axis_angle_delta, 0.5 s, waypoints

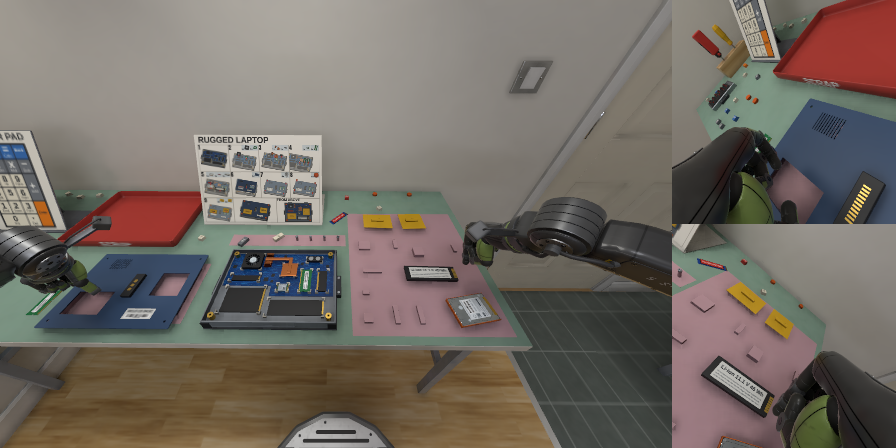R 430 -302 913, -3 -1 -100, 100 -1 -3, 0, tips 21 44 80, 17 48 125, 6 43 75, -10 41 66, -22 38 60. L 403 594 849, -1 1 -100, -42 -91 -1, 22, tips 16 -21 106, 17 -73 108, 6 -43 74, -10 -40 66, -21 -39 60. Base. Head 0 42. Camera 104 1 1321, 74 0 -67, 0 -100 0

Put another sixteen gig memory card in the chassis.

right position: 0.0 0.0 0.0; thumb: 0.0 0.0 0.0; index: 0.0 0.0 0.0; middle: 0.0 0.0 0.0; ring: 0.0 0.0 0.1; little: 0.0 0.0 0.1
left position: -1.0 14.7 -0.6; rotation: -0.02 0.02 1.00 19.5; gripper: 2.3; thumb: 0.0 0.0 0.0; index: 0.0 0.0 0.0; middle: 0.0 0.0 0.0; ring: 0.0 0.0 -0.1; little: 0.0 0.0 0.0
base: 0.0 0.0 0.0
